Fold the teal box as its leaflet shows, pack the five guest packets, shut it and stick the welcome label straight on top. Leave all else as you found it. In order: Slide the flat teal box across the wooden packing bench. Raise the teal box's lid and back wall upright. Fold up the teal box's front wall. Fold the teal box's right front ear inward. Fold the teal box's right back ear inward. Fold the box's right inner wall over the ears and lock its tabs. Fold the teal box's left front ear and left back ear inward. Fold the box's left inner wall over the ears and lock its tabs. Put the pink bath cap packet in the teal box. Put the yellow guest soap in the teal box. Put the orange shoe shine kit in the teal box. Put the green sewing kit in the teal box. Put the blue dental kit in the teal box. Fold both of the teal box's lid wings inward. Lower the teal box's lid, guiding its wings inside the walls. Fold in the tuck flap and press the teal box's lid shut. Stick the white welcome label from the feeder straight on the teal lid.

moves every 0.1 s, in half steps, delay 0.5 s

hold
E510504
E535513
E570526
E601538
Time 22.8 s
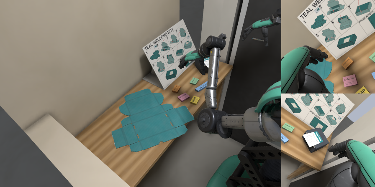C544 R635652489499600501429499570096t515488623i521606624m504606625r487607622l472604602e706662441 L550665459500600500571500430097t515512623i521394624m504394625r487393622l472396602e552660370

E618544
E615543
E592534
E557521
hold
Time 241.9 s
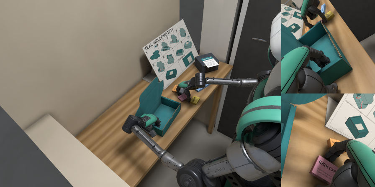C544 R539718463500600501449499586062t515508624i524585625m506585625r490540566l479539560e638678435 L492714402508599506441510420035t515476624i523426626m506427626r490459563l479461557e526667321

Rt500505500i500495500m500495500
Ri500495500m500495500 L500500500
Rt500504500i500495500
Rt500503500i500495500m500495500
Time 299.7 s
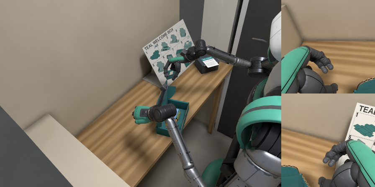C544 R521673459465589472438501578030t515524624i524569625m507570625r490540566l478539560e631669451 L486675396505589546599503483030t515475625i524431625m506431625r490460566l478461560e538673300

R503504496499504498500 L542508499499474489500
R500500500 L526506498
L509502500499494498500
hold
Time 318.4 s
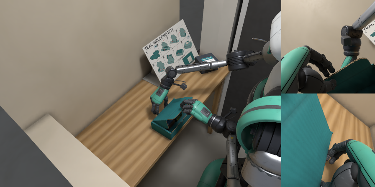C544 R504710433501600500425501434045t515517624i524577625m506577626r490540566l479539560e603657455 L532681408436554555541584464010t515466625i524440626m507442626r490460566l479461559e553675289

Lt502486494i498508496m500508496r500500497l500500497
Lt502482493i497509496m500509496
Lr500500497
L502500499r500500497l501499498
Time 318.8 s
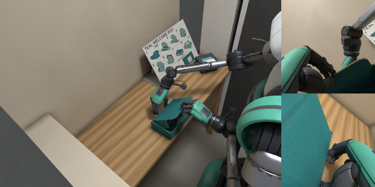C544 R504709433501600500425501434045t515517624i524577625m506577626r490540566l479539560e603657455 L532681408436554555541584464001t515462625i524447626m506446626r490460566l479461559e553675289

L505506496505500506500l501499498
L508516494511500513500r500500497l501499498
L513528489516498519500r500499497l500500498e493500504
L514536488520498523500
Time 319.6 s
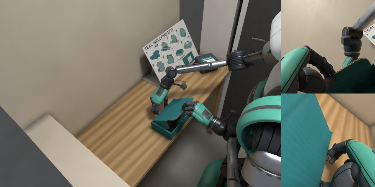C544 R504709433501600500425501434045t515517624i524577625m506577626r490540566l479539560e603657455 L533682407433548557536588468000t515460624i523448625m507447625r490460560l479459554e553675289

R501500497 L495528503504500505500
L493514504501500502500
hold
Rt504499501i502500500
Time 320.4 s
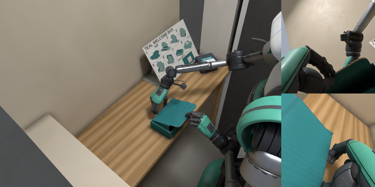C544 R503709434500600501424501435045t513517624i523577625m506577626r490540566l479539560e603656455 L536694405426523564518597485000t515460624i523448625m507448625r490458556l478458551e552677294

Rt506499500i502499500 L482470513504500505500
L483472515505500506500
Rt506499500 L481476516506498508500
L482490513505500506500
Rt506499500 L486512512m498510495r500499500
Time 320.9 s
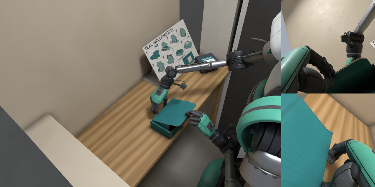C544 R503709434500600501424501435045t513517625i523577625m506577626r490540566l479539560e603656455 L536692405426522563517597485000t515460624i523448625m507448625r490458556l478458551e552677294

L490524507
L490520507t502488496i498512496m498512494
R504502494499500498500t507498500 Lt502487495i498512496m499511495
hold
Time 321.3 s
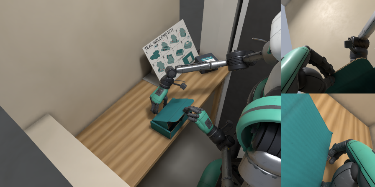C544 R503709434500600501424501435045t514517624i524577625m506577626r490540566l479539560e603656455 L533686407425516564512599489000t515459624i523447626m507447626r490458556l478458551e550677295

Rt508498500
hold
R497502499 L480508514
R489502505 L472508520
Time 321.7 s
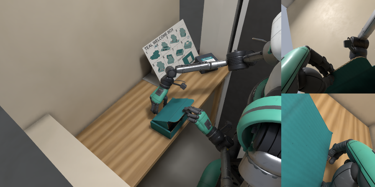C544 R503709434500600501424501435045t514517624i524577625m506577626r490540566l479539560e602656455 L534688408425515565511599491000t515457623i525445627m505445626r490457556l478458551e550677297

R483502511t509498500 L466508526
R483502511 L464506527
R483502511 L466506526
R485502510 L469506522
R489502505t509499501 L478504515
R494502501i502501500 L487502506
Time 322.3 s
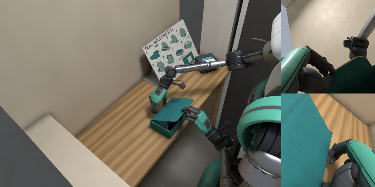C544 R502709435501600501424501435045t514517624i524576625m506577626r490540566l479539560e601656455 L532688409425515565511599491000t515456622i525445627m505444627r490457556l478458551e550677298

L495502503
hold
Rt506501500i500502499
R500502496
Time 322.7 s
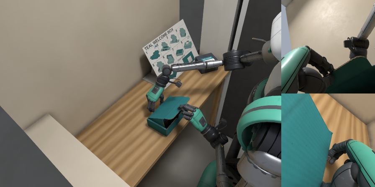C544 R498709439501600500424501435045t514516624i524576625m506577626r490540566l479539560e597654453 L528688412425515565511599491000t515456622i525445627m505444627r490457556l478458551e549678300

Rt505502500
Rt504502500
Ri499501501 Lt501494498i498506498m500506497
Rt503503500 Lt500500499i500501500m500501500
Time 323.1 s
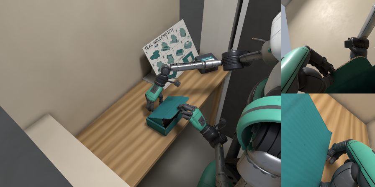C544 R497709440501600501424501435046t517515625i525576625m506577626r490540566l479539560e596654453 L528687412425515565512599490000t515456623i525445627m505444627r490457556l478458551e548678300

Ri499500501 Lt500501500i500499500m500499500
Lt500502500i500499500m500499500
Rt502503499i500499500 Lt500502500i499498499m500498499
Ri500499500 Lt500503500i500498499m500497499
Lt500511501i501488500m500492499r500501502l500501501
Rt499501500 Lt500517501i500487499m500488499r500502506l501502505
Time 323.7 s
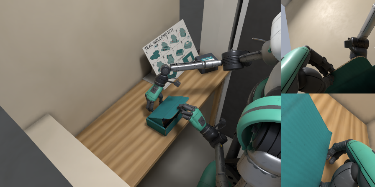C544 R497709440501600501425501434047t517515625i524578625m506577626r490540566l479539560e596654453 L528688412425515565512599490000t515457623i525444627m506444627r490457556l478458551e548678300

Lt500517501i499487499m500488499r500501505l500501504
Rt498500501 Li499494499r500501503l500501503
Rt498499501 Lt500505501r500500502l500500502
Rt498498500 Lm501499500r500500502
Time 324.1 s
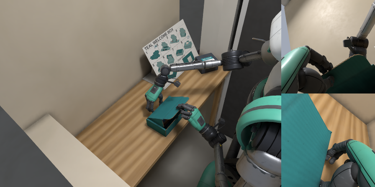C544 R497710439501600500424501434044t518518624i524577626m506577626r490540566l479539560e596654453 L527688413425516565512599490003t515459622i524442626m506441626r490457556l478458551e548678300

L506494495496500497500r500500502
L519486484490500489500r500500502l500500502
L527476478484500481500r500500502
L527468478479498475500
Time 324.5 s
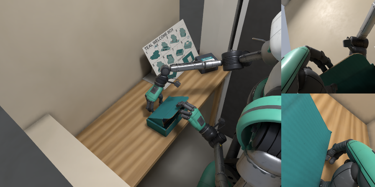C544 R497710439501600500424501435043t517519624i524577626m506577626r490540566l479539560e596654453 L527688413425516564512599490034t515477624i524428625m506428625r490459561l478460555e548678300

L520460486478498473500r500500502l501500501
L510454493477500471500r500501501
L500452500475500472500
L494452505475500472500
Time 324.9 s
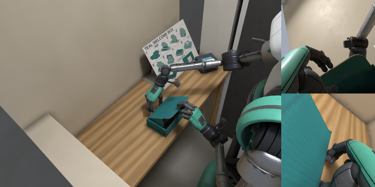C544 R497710439501600500424501435045t516517624i524577626m506577626r490540566l479539560e596654453 L528687412426520564515598487037t514479625i524428625m507428625r490459564l478460557e549677298

L489456510475500472500
L481460516477500471500
L476466523477500471500
L468472529475502472500
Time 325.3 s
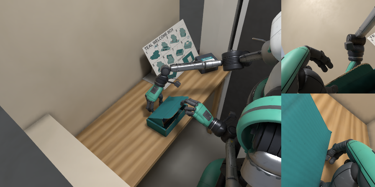C544 R497710439501600500424501435045t515517624i524577626m506577626r490540566l479539560e596654453 L533679408432546558535589471037t514479625i524428625m507428625r490459566l479460559e554676290

L465484533476502474500
L467500532480502478500e477506562
L468512529485500483500
L469518527488500486500
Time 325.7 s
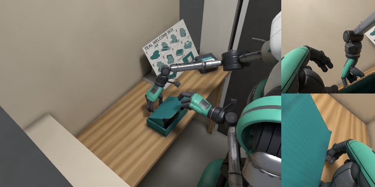C544 R497710439501600500424501435045t515517624i524577626m506577626r490540566l479539560e596654453 L531673410442565549549576458037t514479625i524428625m507428625r490460566l479460559e556677293

L477514520492500488500
L487508509
L496502502499500498500
hold
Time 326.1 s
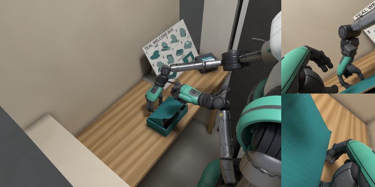C544 R497710439501600500424501435045t515517624i524577626m506577626r490540566l479539560e596654453 L524671416456582537562557446037t514479625i524428625m507428625r490460566l479460559e553680308

hold
L513518489
L523536480
L530552474502500504500
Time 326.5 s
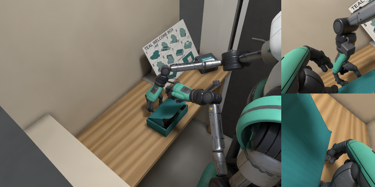C544 R497710439501600500424501435045t515517624i524577626m506577626r490540566l479539560e596654453 L520673420462586533566550444037t514479625i524428625m507428625r490460566l479460559e551680312

L529554477505500506500
L525560479506500508500
L522562482506500508500e515494453
L515562486509500509500t501501500e510492462
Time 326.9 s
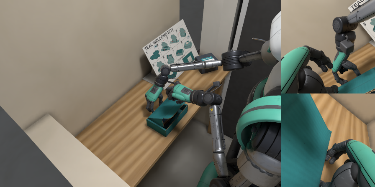C544 R497710439501600500424501435045t515517624i524577626m506577626r490540566l479539560e596654453 L521676418462586533566550444037t514479625i524428625m507428625r490460566l479460559e552680311

L511560490510500511500t501502500e512494470
L507558492512498514500e511496477
L506554495514498515500
L502546499517500521500t500502500
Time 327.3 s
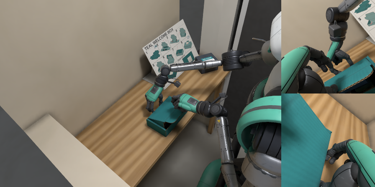C544 R497710439501600500424501435045t515517624i524577626m506577626r490540566l479539560e596654453 L526686414458584536563555445035t515478624i524428625m507428625r490460566l479460559e557680301

L497538504520500522500t500502500
L494528505520502522500
L489520510516500519500t500505501
L488512508508500512500t500507501
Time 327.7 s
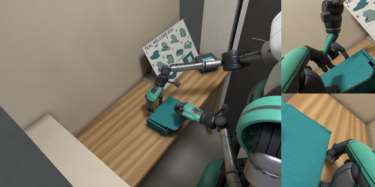C544 R497710439501600500424501435045t515517624i524577626m506577626r490540566l479539560e596654453 L528698412451577541559564450036t515478624i524428625m507428625r490460566l479460559e559679294

L490506507t500507502
L493502504501500502500
L493502504t500506501
Rt503500501
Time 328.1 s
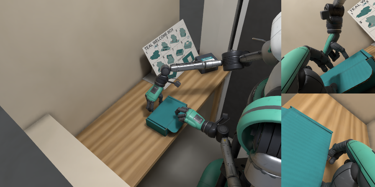C544 R497709439501600501424501435045t514517624i524577626m506577626r490540566l479539560e596654453 L528704412442563551548577459033t515475623i524428625m507428625r490460566l479460559e559679294

L489504505501498502500
L485504510504496503500t500505501
Rt504501500 L480500514504496505500
L478492515
